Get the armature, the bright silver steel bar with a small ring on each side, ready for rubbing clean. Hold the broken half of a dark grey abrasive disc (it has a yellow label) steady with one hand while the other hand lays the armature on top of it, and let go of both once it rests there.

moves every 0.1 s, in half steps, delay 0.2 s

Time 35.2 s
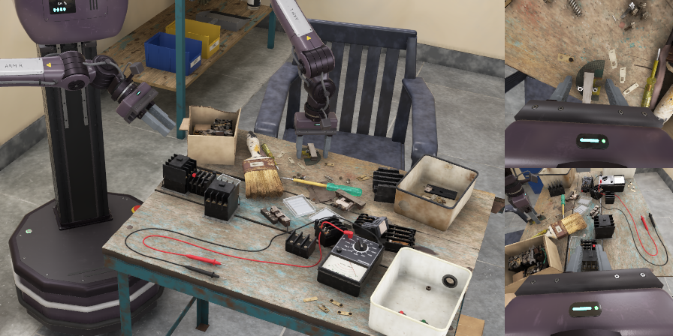C534 R461728636578556471466500406025e336685617 L555768676500600500400500491064e517657725

L498464501
L495456503498500499500
L497448503490500499500
L496444505482500499500
L497444510474500497500
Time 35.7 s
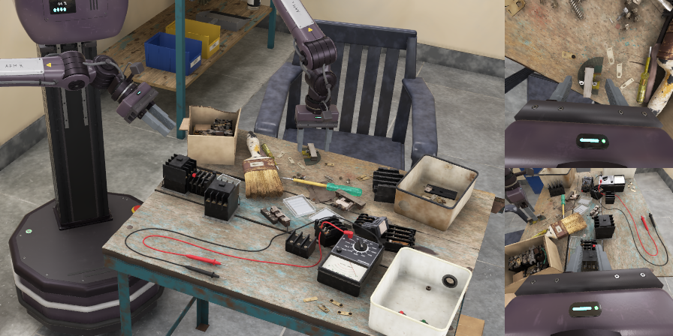C534 R461728636578556472466500406025e336685617 L555762676500600499400500491064e517654729

L497446510470500496500
L496448513468500497500
L496450515468500497500
L496452520468500497500
L496454520468500497500e460520574
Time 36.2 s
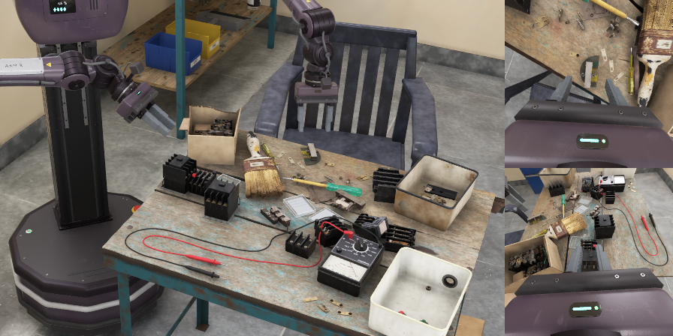C534 R461728636578556472466500406025e335685617 L555747678503597475400501491064e512654753

L494462519473500499500
L496472515482500499500
L498484508490500499500
hold
hold
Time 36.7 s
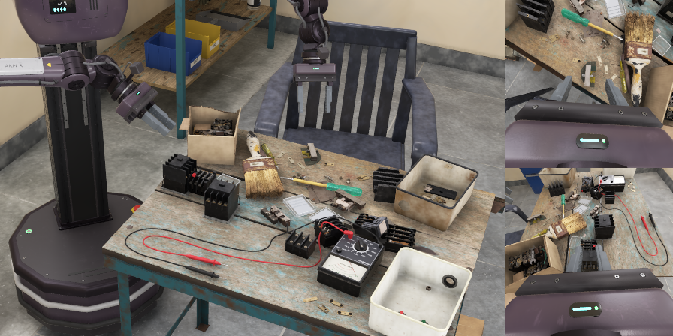C534 R461728636578556471466500406025e335686617 L554737683505587451400501490064e502658771

hold
hold
hold
L497498503
L497500503
hold
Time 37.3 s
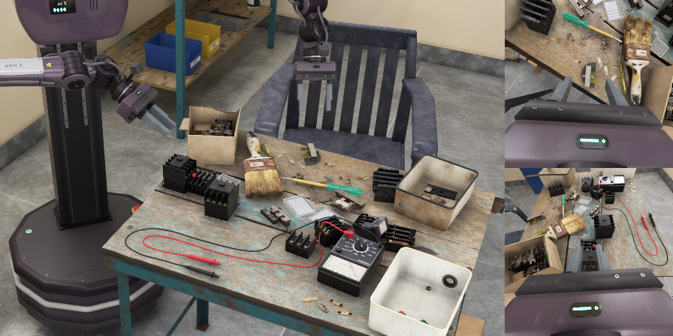C534 R461728636578556471466500406025e335686617 L555736683505586450400500490064e502658772

hold
hold
hold
hold
hold
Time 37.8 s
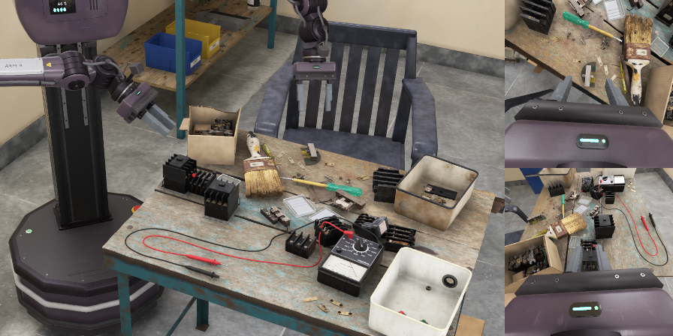C534 R461728636578556471466500406025e335686617 L554736683505586450400500490064e502658772

hold
hold
hold
hold
hold
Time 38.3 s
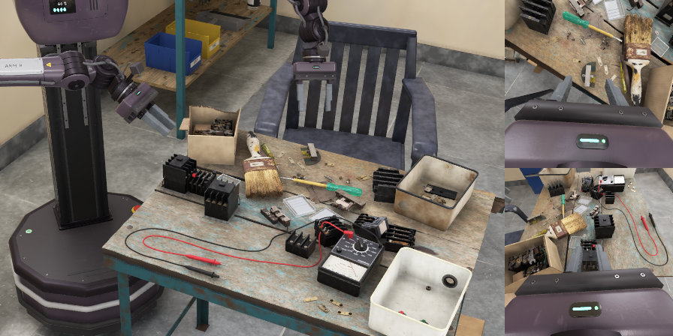C534 R461728636578556471466500406025e335686617 L554736683505586450400500490064e502658772

done
